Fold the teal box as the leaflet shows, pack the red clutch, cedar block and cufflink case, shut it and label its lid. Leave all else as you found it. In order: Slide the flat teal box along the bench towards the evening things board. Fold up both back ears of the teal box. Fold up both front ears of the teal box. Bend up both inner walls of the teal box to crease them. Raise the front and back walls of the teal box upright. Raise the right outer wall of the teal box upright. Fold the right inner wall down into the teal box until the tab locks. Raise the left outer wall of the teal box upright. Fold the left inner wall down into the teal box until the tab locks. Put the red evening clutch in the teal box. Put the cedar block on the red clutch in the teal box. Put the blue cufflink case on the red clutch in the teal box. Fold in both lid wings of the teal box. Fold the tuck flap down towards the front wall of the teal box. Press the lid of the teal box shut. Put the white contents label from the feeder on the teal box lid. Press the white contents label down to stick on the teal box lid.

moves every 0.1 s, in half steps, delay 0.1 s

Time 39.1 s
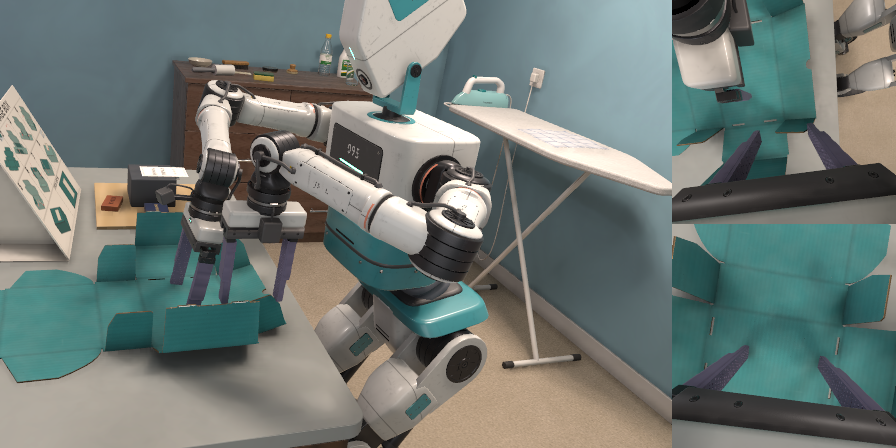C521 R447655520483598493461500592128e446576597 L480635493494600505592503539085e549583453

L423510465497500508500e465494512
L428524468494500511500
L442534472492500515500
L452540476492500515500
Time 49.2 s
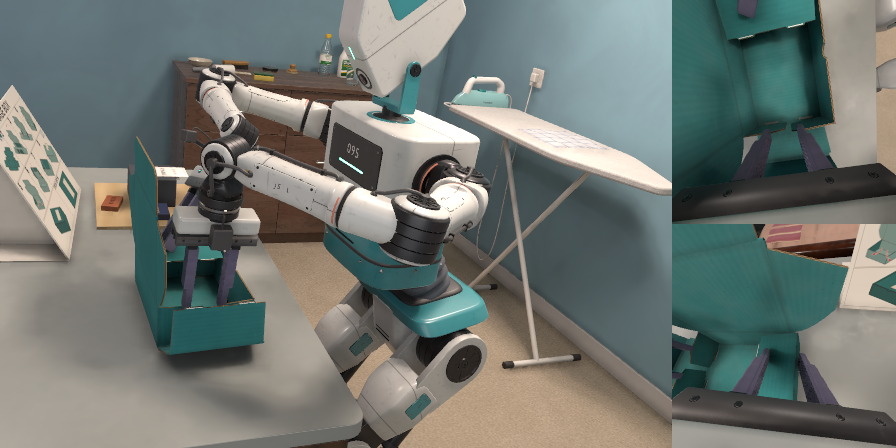C521 R433637536456580458461525589052e436575633 L463638486492600505592505539048e538581458

R495534491523502522500
R493534493519500518486
R490534498511500509500
R487532506504500502469
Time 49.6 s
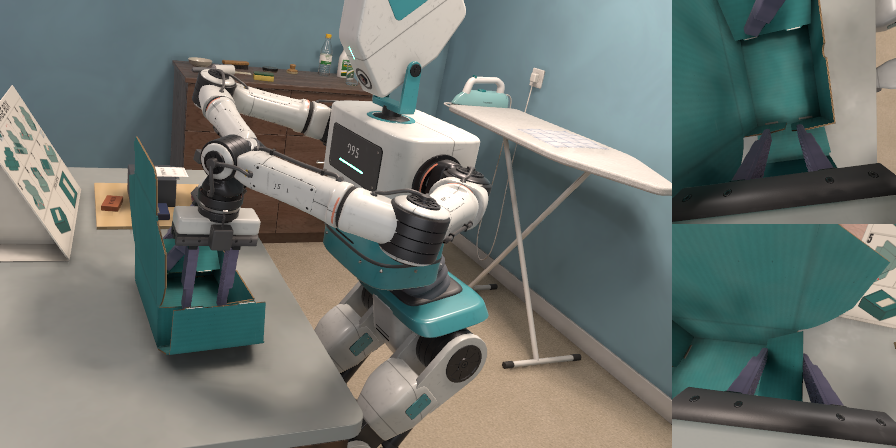C521 R432643534442577473460502591059e438574618 L463638486492600505592505539048e538581458

R489526512
R495526507
R495524507501502499497
hold
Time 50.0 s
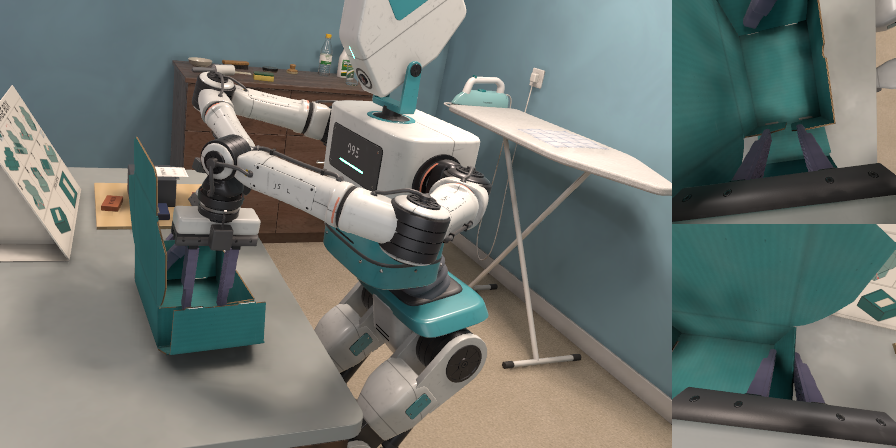C521 R431646536441576473459501591029e438576619 L462638486492600505592505539048e538581458

hold
hold
R492510512501500499494
R489512521
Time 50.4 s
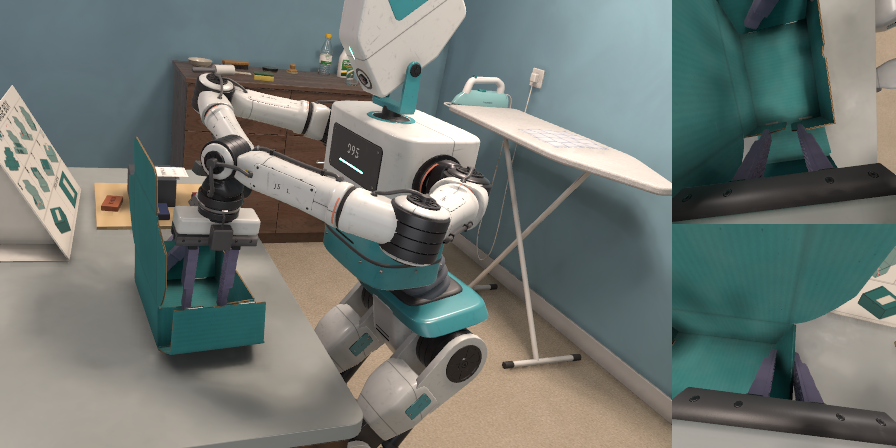C521 R430648536441576473459501591027e438577619 L462638486492600506592505539048e538581458

R489510518504502499494
R494508511 L506538497499500496510
R494506505503502500494
R494506505503502500500
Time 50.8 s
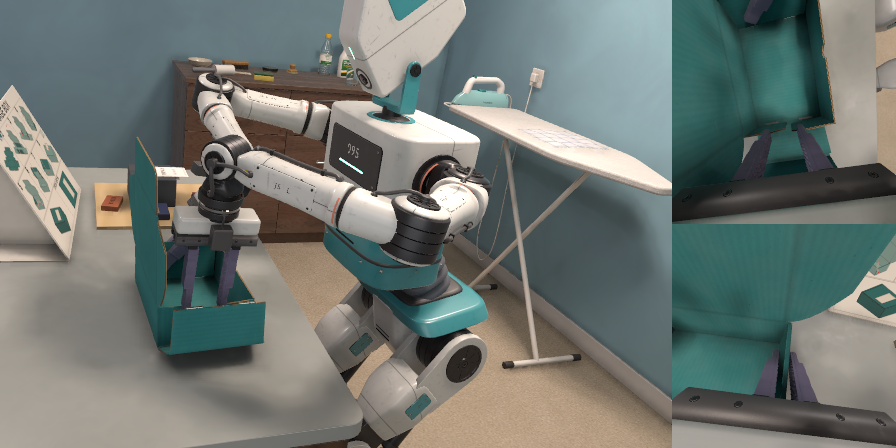C521 R430649538441576472459501591018e437577621 L462638486492599506592506539048e538581457

R493504507503502500495
hold
hold
R494504503503504500497 L508534500
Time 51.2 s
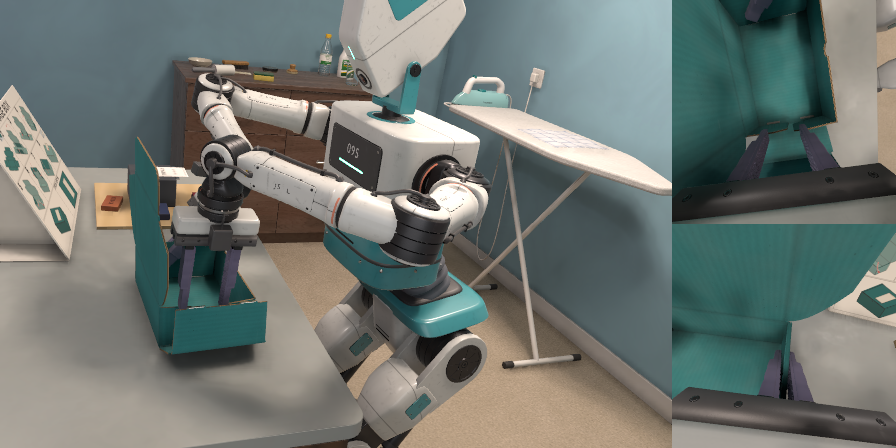C521 R430649539441576472458501591011e437577622 L462638486492599506592506539056e538581458

R494502503503504500497 L517518507
R494502503503502500497 L522500515500498494500
L523484525500492494500
R493502504503508500497 L517468531502482496500
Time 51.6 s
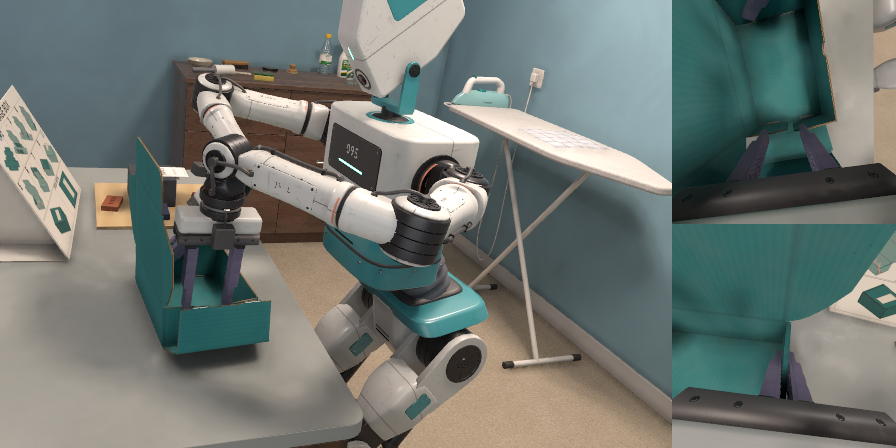C521 R430649538442576472458501591009e437577622 L463638487493600505592505540056e538580457

L504466534501472499500
L497470538504466499500
R499502501500500500497 L491480543506464497500
L484488544506464497494
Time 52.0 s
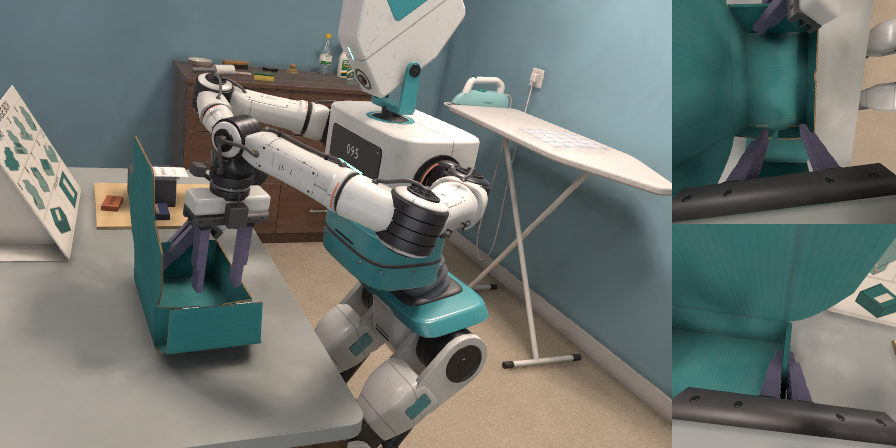C521 R429649539441577474459500591009e437577621 L466631495494600506582502557058e537577459

R500502500 L479494546504464499500
L476498546504464499494
L475500544503464497500
L477500543504464496494
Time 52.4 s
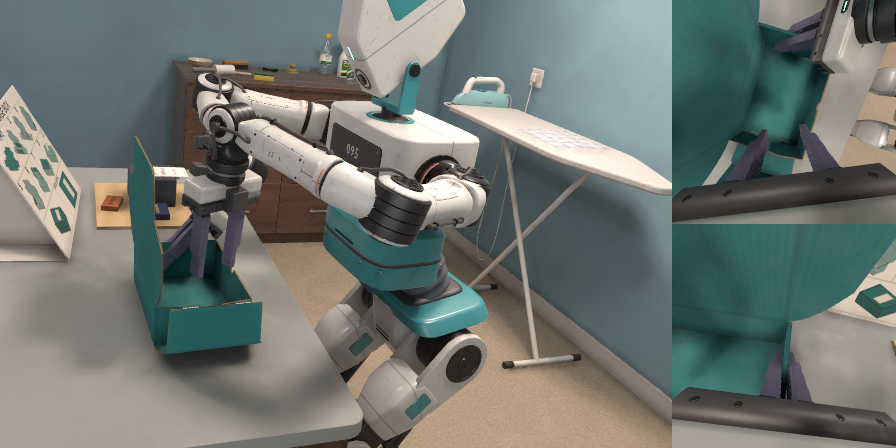C521 R429649539441576474459500591008e437577621 L462628505493600507563498577052e530575462

L477500543504464499500e473486521
L474502543504462499494
L472500541504462499500
L472500541504464499494
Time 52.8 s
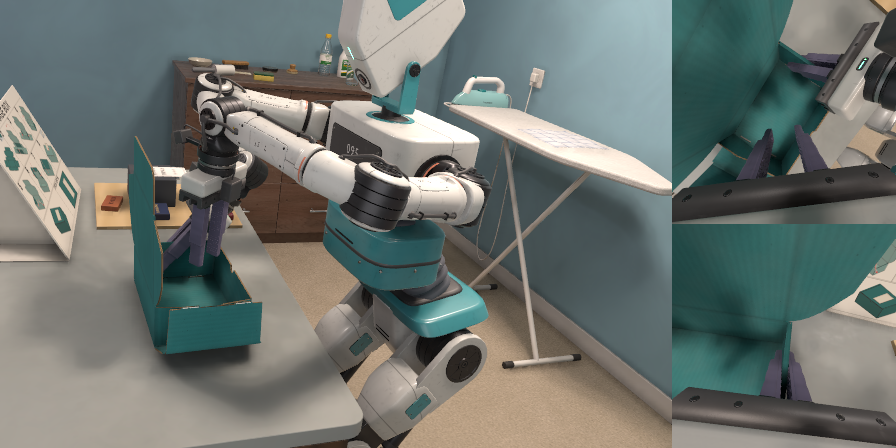C521 R429649539441576474459500591008e437577621 L456628514493599508539495592040e523573468

L470500541504464499500
L468500539504464499494
L467500538504464499500
L466500536504464499494
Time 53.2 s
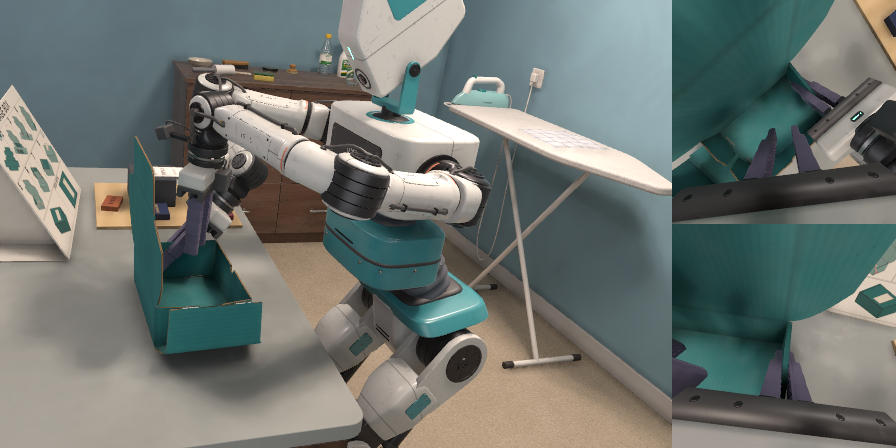C521 R429649539441576474459500591008e437577621 L451628522492599509515492599028e516572474

L464502535504464499500
L463502539506464500494
L463502533504464499500
L463500531504464499494e475490538
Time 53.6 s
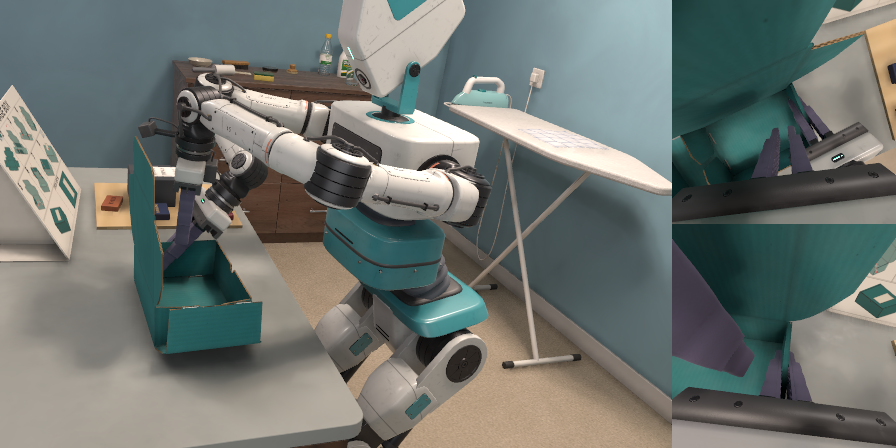C521 R429649539441577474459500591008e437577621 L442628531491599510484488598016e509572482

R500508500 L464504532504470499500
R500514500 L466512531503478500497
R500520500 L475530520500488500500
R500526500 L485542511500496500497
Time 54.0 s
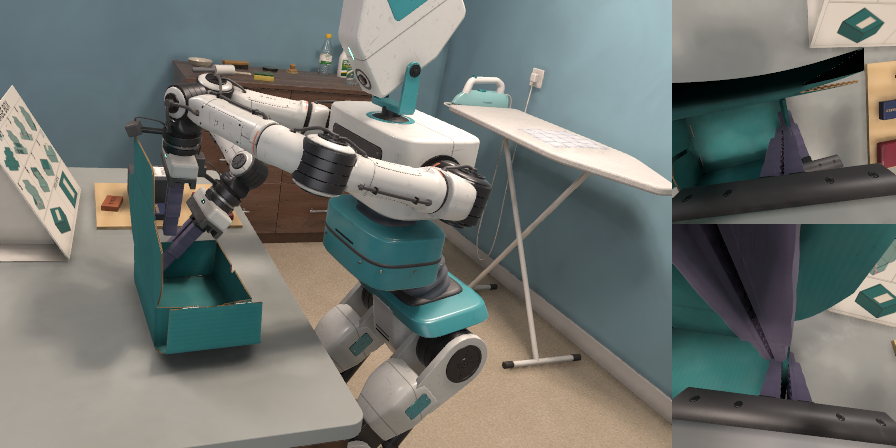C521 R429649539441576474459500591008e437577621 L435629538490599511464486592002e504571491

R500530500 L493540504
R500536500 L496532501
R500540500 L499532499
R500546500501500499504 L499542499
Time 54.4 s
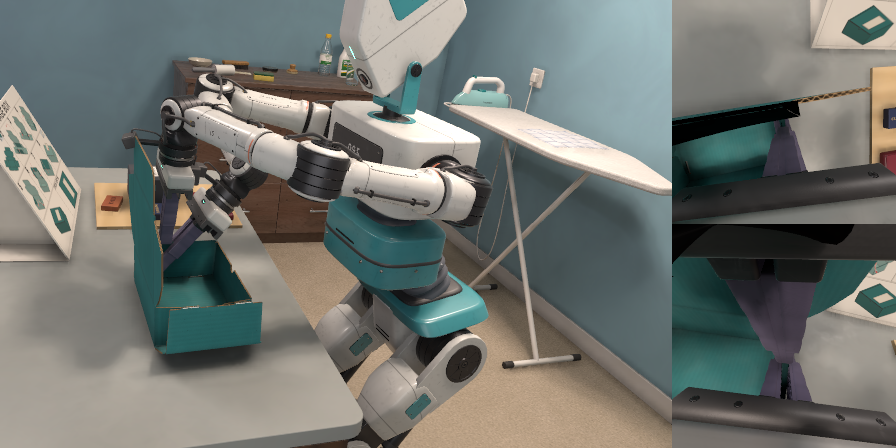C521 R429650539441576474460500591009e437578621 L433635540489599510460486591000e502574492

R500550500 L499550499
R501554501 L499556499
R501556501 L497558500
R501556501 L499560499
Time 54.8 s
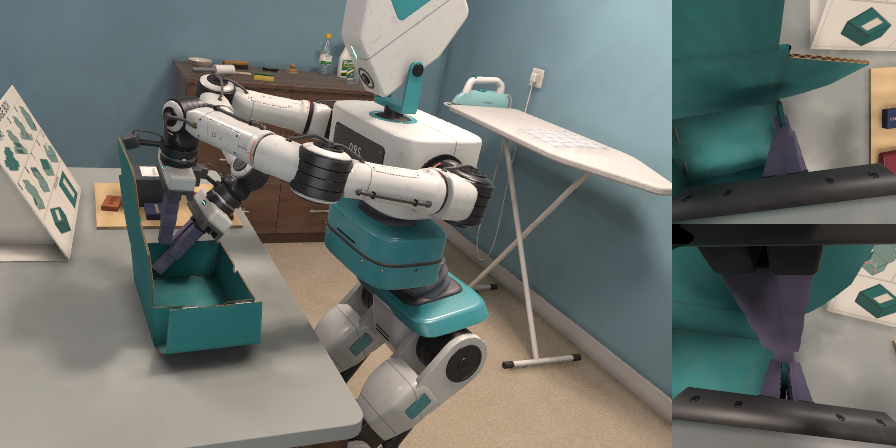C521 R429650539439575473459500591009e437578621 L433635540488599511460485591000e502575491

R500550500
R500544500
hold
R499540499502500496504 L497560500
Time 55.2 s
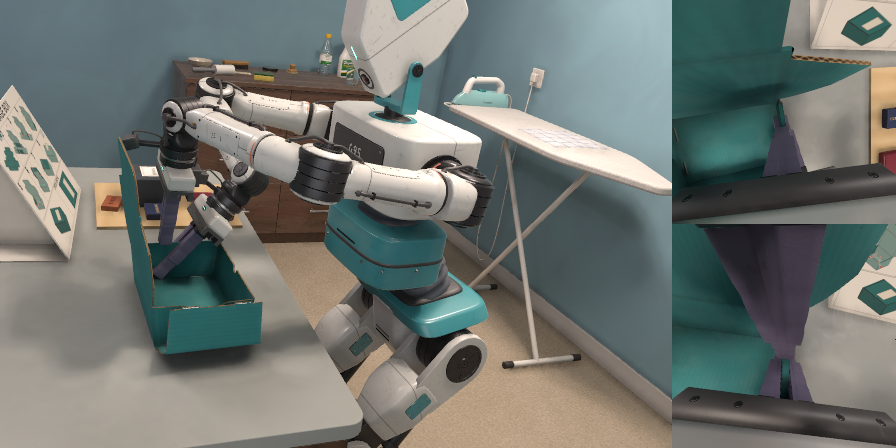C521 R429653539440575473459500591009e437580621 L433635540488599512460485591000e502576491

R499538499
R499540499
hold
L497558500
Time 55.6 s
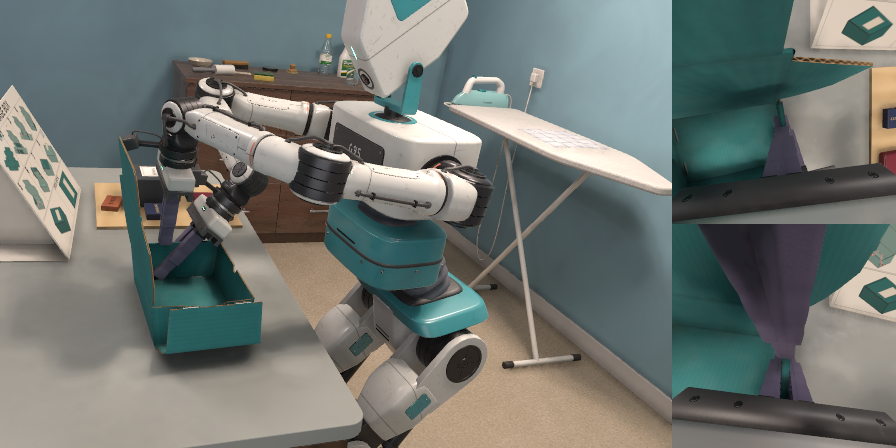C521 R429653539441576474459500591010e437580621 L433636540489599512460485591000e502576491

hold
hold
hold
hold
